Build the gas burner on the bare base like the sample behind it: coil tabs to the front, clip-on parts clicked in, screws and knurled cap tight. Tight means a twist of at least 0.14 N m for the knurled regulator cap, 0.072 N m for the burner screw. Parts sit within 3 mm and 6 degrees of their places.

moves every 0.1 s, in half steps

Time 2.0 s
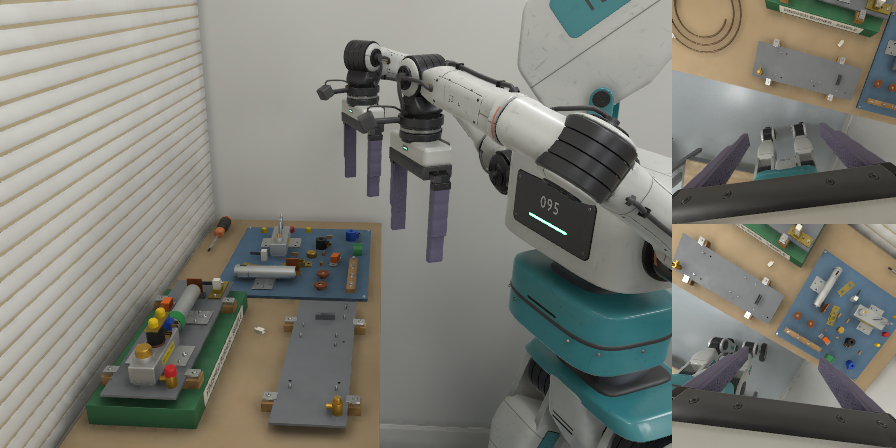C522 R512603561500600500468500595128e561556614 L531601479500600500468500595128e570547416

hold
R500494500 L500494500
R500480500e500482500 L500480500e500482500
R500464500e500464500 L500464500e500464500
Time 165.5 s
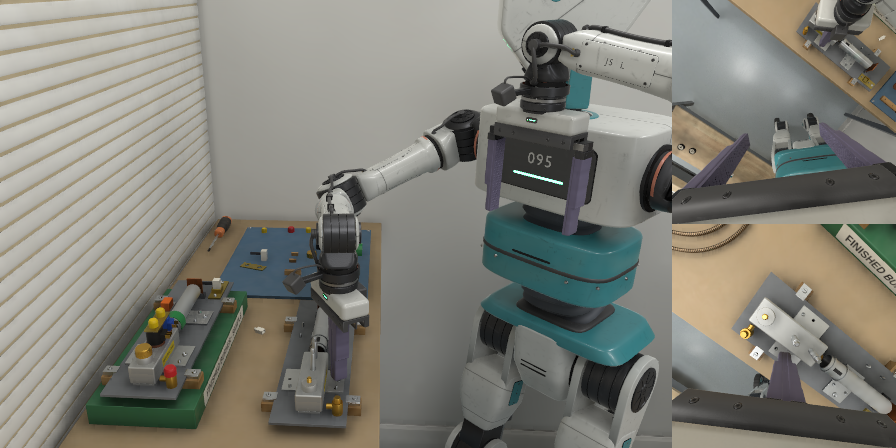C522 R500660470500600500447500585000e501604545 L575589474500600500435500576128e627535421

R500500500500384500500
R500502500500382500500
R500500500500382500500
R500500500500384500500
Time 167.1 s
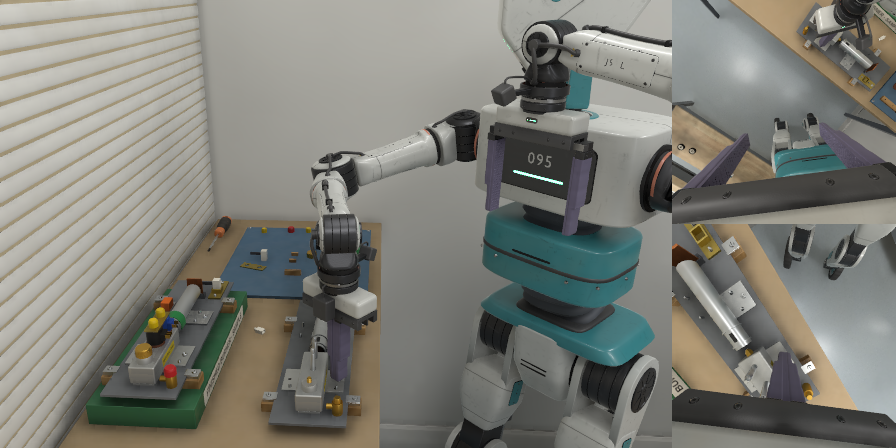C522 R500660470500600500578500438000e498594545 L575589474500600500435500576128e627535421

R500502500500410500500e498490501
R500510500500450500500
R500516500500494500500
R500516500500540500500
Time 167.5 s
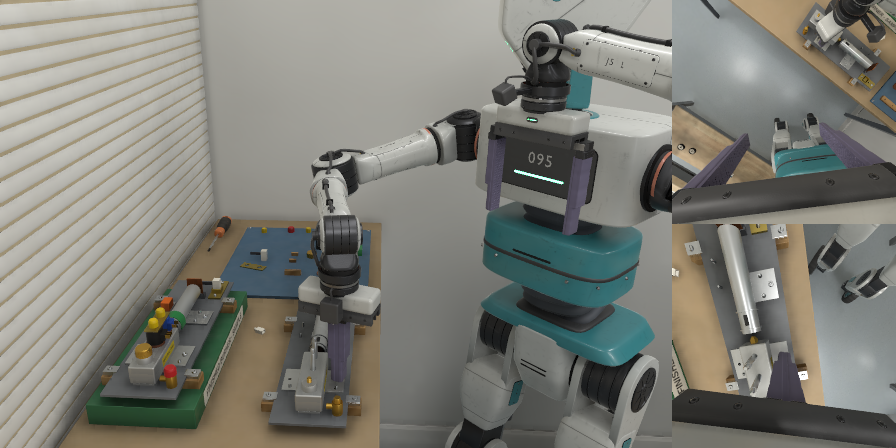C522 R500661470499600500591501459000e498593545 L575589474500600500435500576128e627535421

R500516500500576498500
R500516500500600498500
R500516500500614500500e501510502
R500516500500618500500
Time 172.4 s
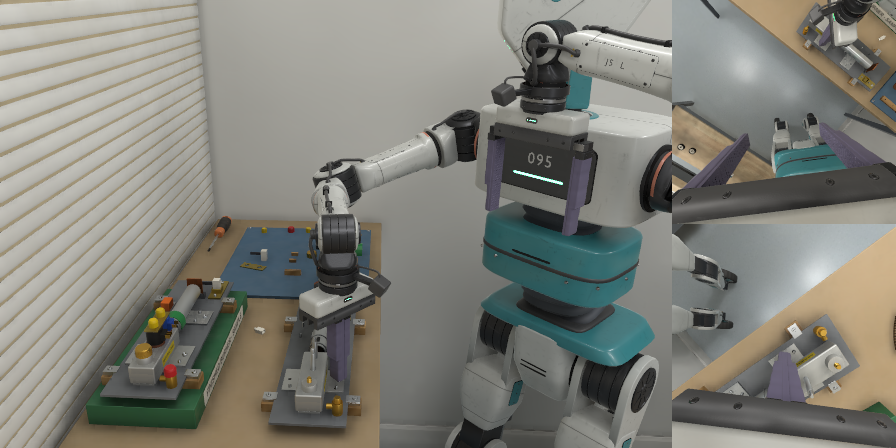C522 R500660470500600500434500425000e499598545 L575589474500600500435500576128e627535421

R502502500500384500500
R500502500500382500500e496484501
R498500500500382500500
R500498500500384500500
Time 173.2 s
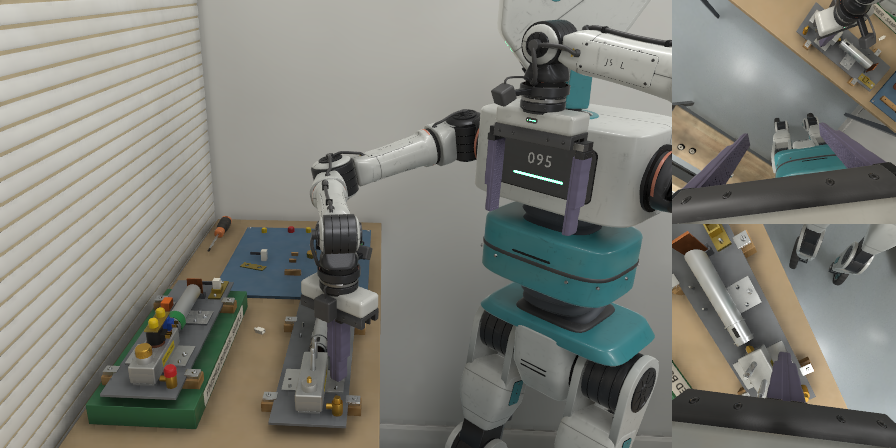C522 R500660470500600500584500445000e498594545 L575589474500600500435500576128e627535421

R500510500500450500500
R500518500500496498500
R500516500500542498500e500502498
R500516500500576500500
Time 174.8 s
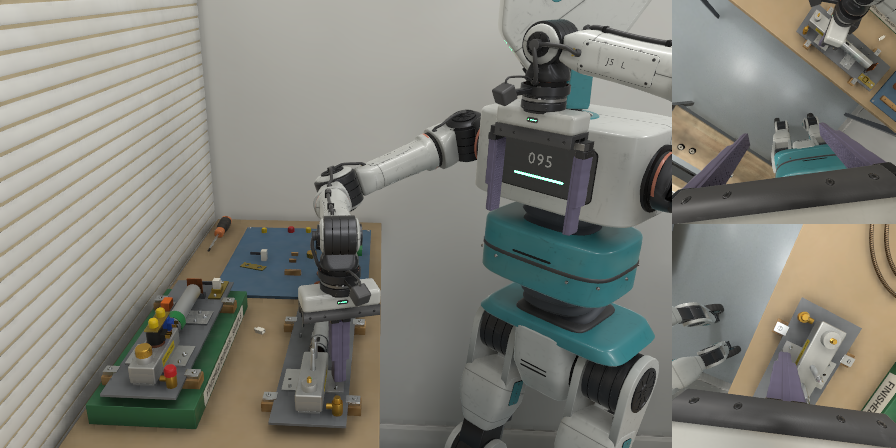C522 R500661471499600500401499486000e500601545 L575589474500600500435500576128e627536421

R500516498498618500500
R499516498498618500500
R499516498499618498500
R499516498500618498500
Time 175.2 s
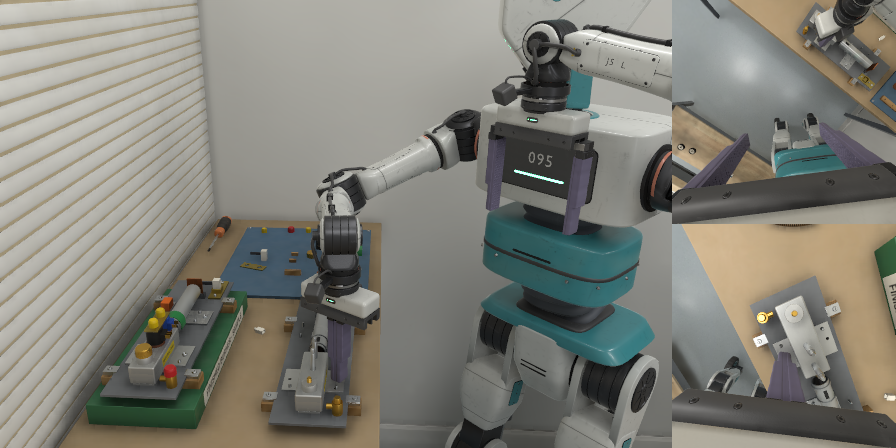C522 R500661471500600500425500566000e501604545 L575589474500600500435500576128e627535421

R499516498500618500500e509520498
R499516498500620500500e508520500
R498516500500620500500e510524500
R498516500500618500500e513526499
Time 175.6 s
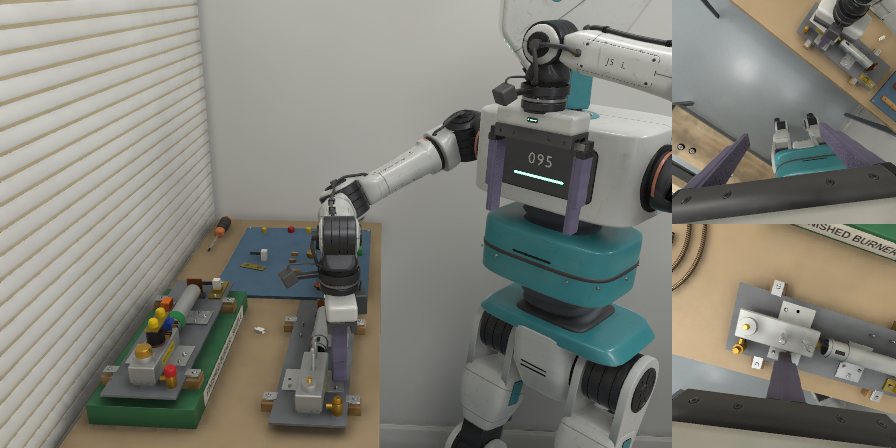C522 R500661470500600500503500600000e503607544 L575589474500600500435500576128e627536421

R498516500500618500500e513526499
R498516500500616500500e513524499
R498516500500608500500
R498516500500594500500
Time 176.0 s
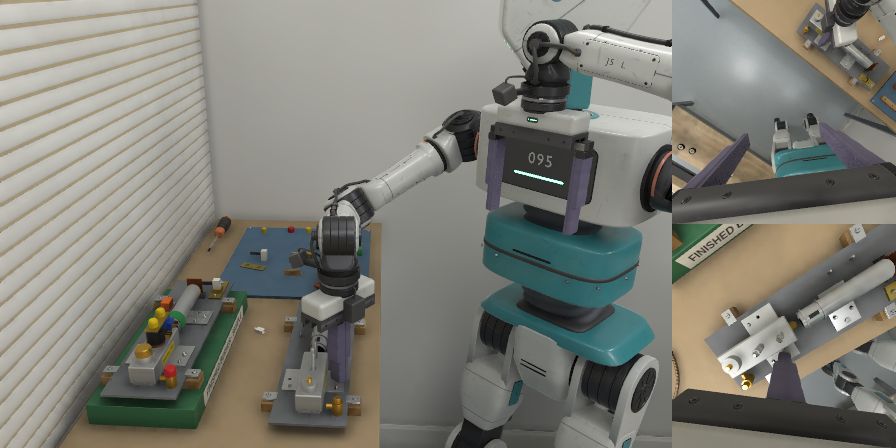C522 R500661470500600500575500566000e505611543 L575589474500600500435500576128e627535421

R498516500500556500500
R498516500500522500500
hold
hold
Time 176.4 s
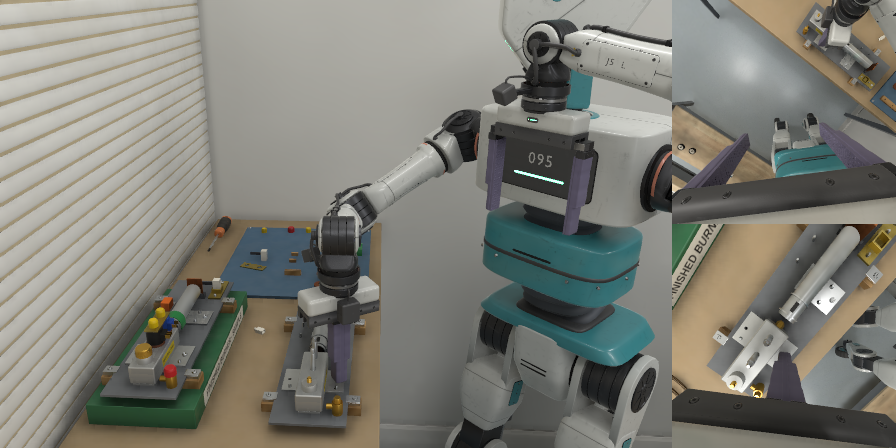C522 R500661470500600500589500545000e506613543 L575589474500600500435500576128e627535421

R500504502
R500496502500494500500
R500494500500464500500
R500496500500428500500
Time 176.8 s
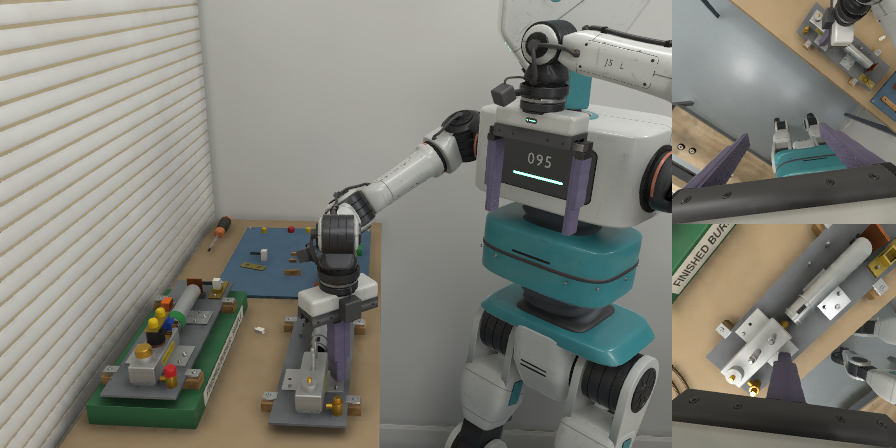C522 R500660470500600500579500561000e506612543 L575589474500600500435500576128e627536421

R500500500500402500500
R498500500500390500500e486476507
R498500500500384500500
R500500500500384500500
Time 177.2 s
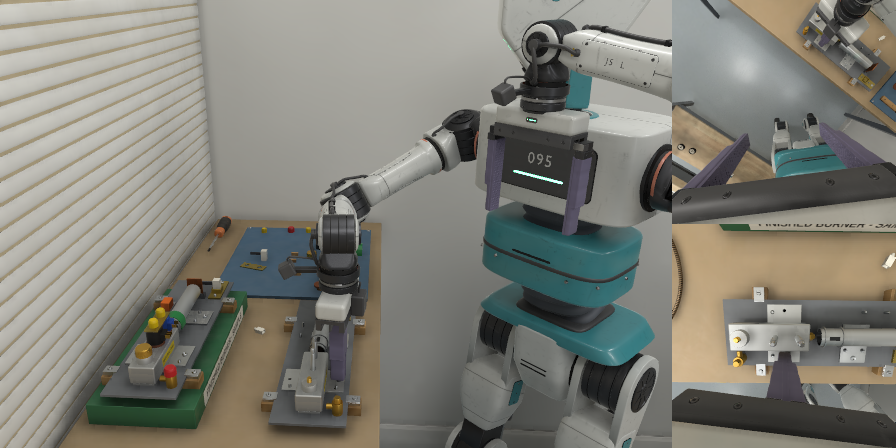C522 R500660470500600500509500600000e503608544 L575589474500600500435500576128e627535421

R502500500500384500500
R500500500500384500500
R500500500500384500500
R500500500500384500500e490478500
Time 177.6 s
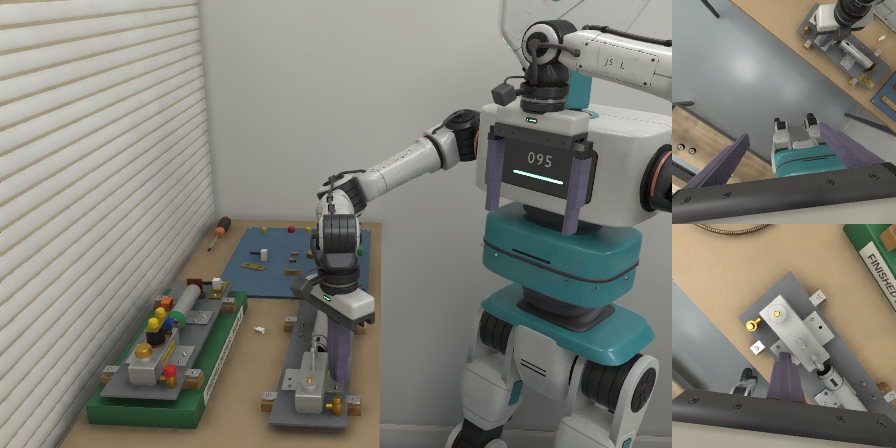C522 R500660470500600500430500571000e501605545 L575589474500600500435500576128e627535421

R500500500500382500500
R500500500500382500500
R500500500502384500500
R500502500502384500500
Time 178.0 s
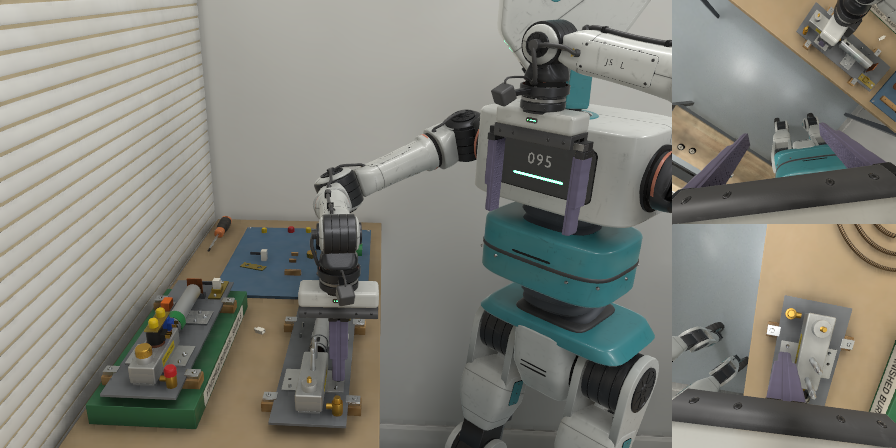C522 R500660470500600500400500492000e500601545 L575589474500600500435500576128e627535421

R500502500500384500500
R500500500500384500500e493482502
R500500500500384500500
R500500500500384500500
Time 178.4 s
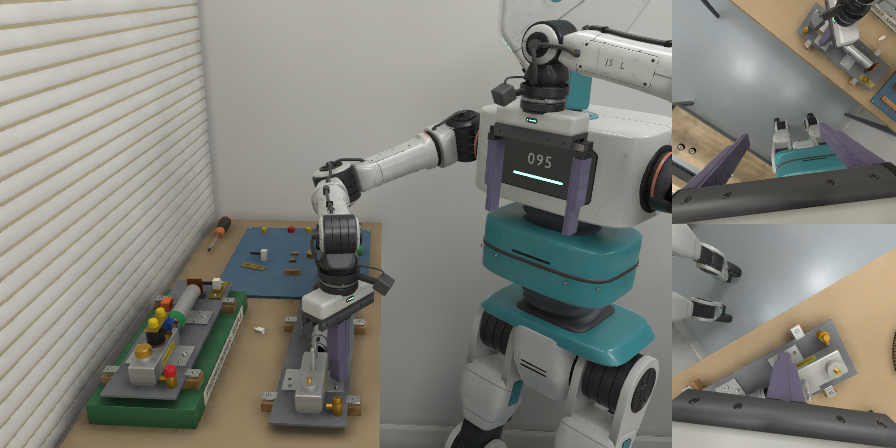C522 R500660470500600500442500418000e499598545 L575589474500600500435500576128e627536421

R500500500500384500500
R500500500500382500500
R498500500500382500500
R500500500500384500500e496484499
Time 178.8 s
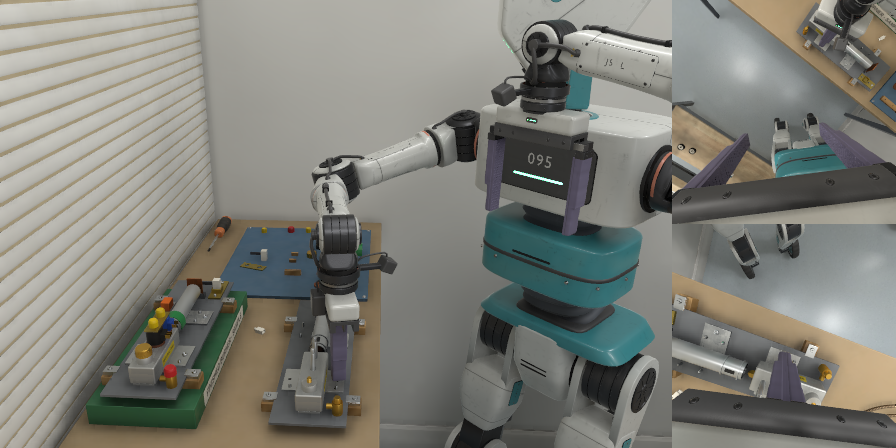C522 R500661470500600500526500403000e498596545 L575589474500600500435500576128e627536421

R500500500500384500500
R500500500500386500500
R500500500500394500500
R500502500500410500500
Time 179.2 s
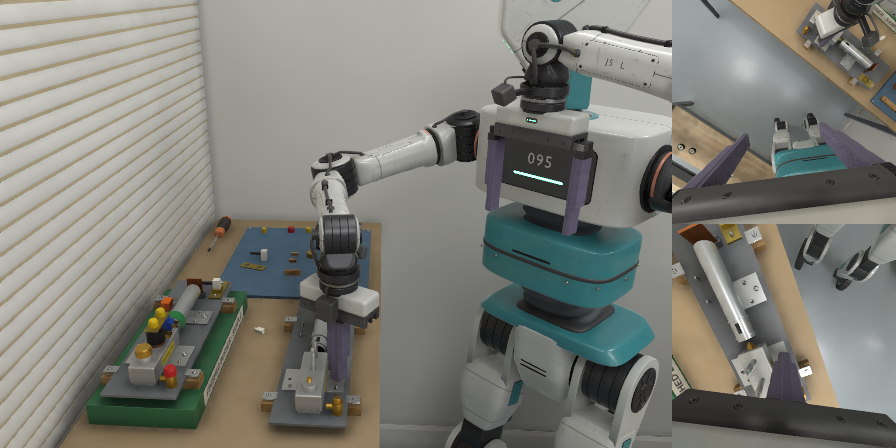C522 R500660470500600500588500452000e498594545 L575589474500600500435500576128e627536421

R500510500500450500500
R500518500500496500500
R500516500500542500500
R500516500500576498500e502508500
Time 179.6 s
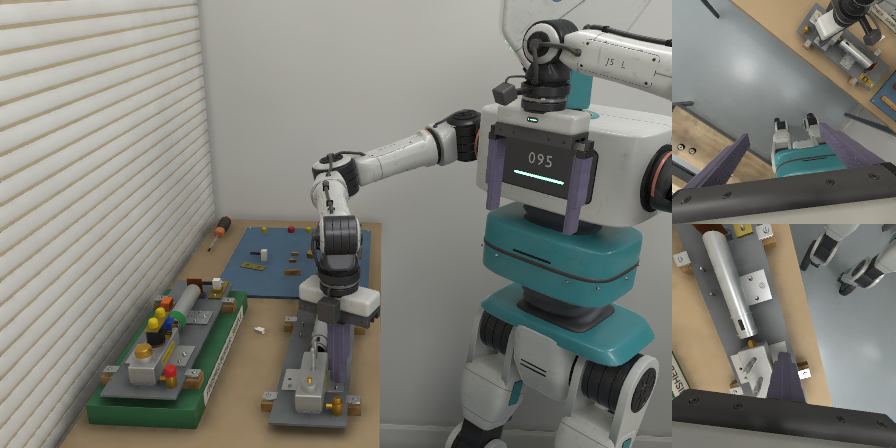C522 R500661470500600500584500446000e498594546 L575589474500600500435500576128e627535421

R500516500500598498500e502508500
R500516500500612500500
R500516500500618500500
R500516500500618500500
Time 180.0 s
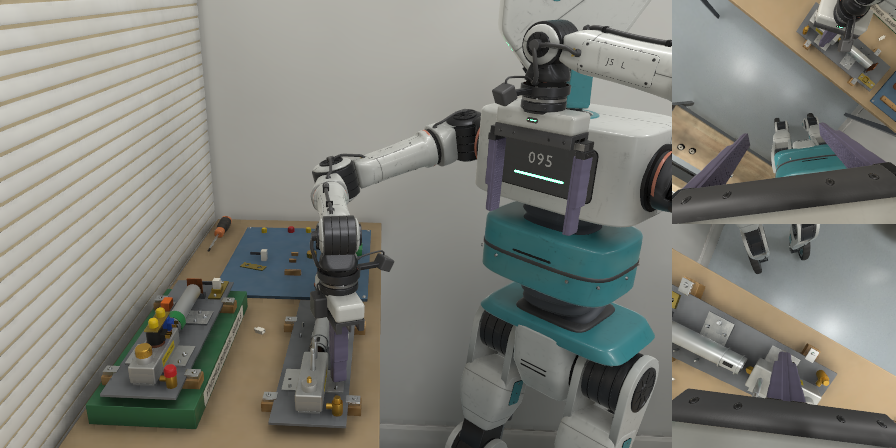C522 R500661470500600500519500402000e498595546 L575589474500600500435500576128e627535421

R500516500500618500500
R500516498500618498500e504514499
R500516498500618498500
R500516498500618500500
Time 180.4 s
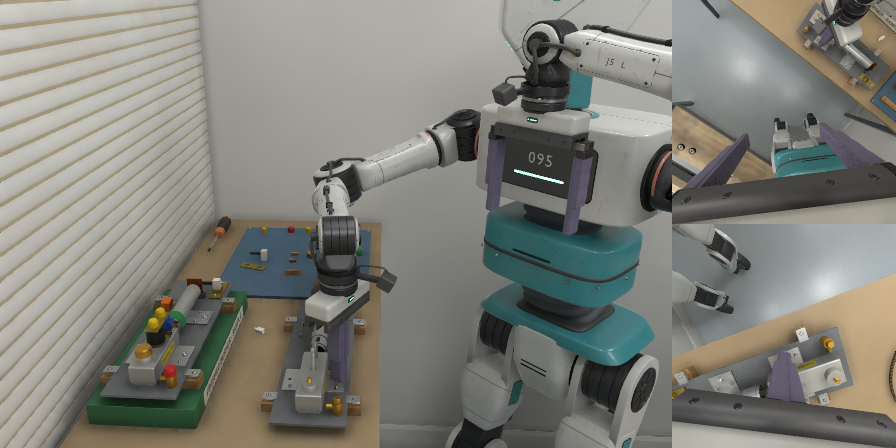C522 R500661471500600500438500422000e499598545 L575589474500600500435500576128e627535421

R500516498500618500500
R500516498500618500500
R500516498500620500500
R500516498500618500500e506516501
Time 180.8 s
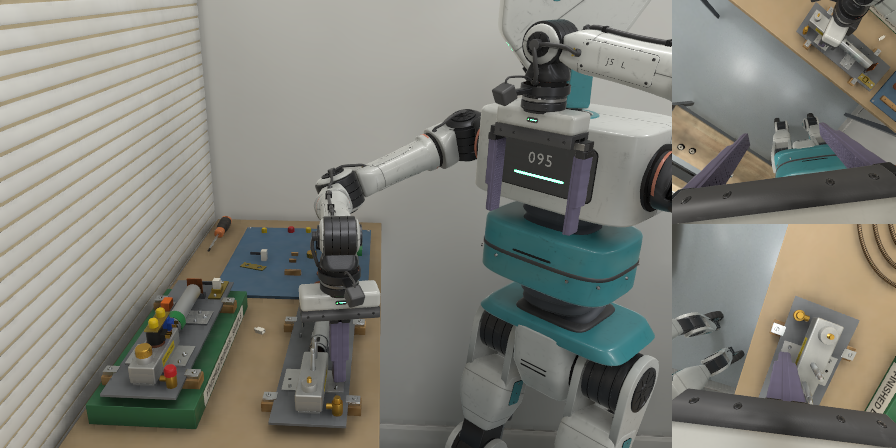C522 R500661471500600500400500497000e500601545 L575589474500600500435500576128e627535421

R499516498500618500500e505516503
R499516498500618500500e508522502
R499516498498618500500e508524502
R499516498498618500500e508522502
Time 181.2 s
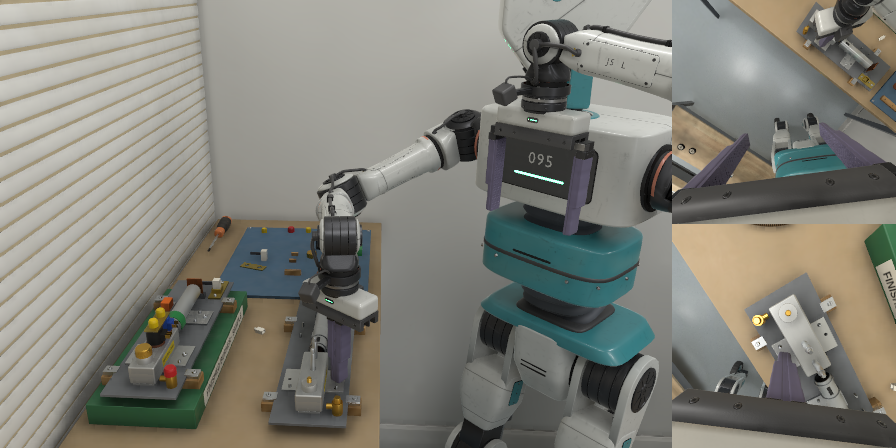C522 R500661470500600500433500574000e501604545 L575589474500600500435500576128e627535421

R498516500500620500500e511524498
R498516500500620500500e511524498
R498516500500618500500e511524498
R498516500500618500500e513526499
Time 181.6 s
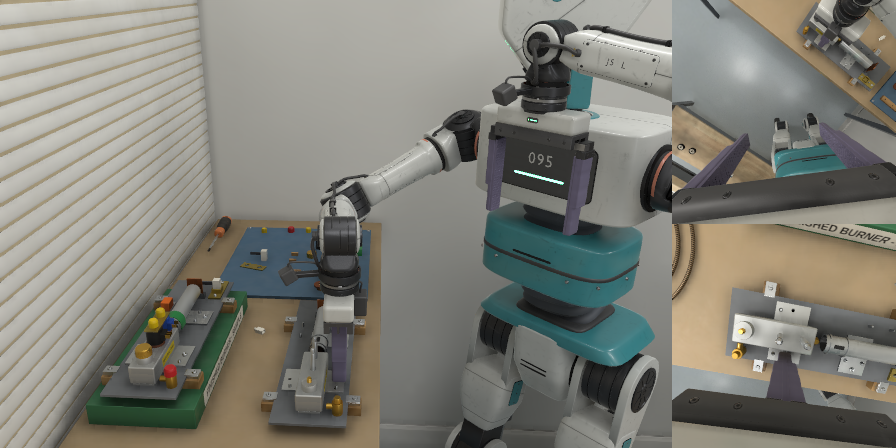C522 R500661470500600500513500599000e503608544 L575589474500600500435500576128e627536421

R498516500500618500500e513524499
R498516500500616500500
R498516500500608500500
R498516500500594500500
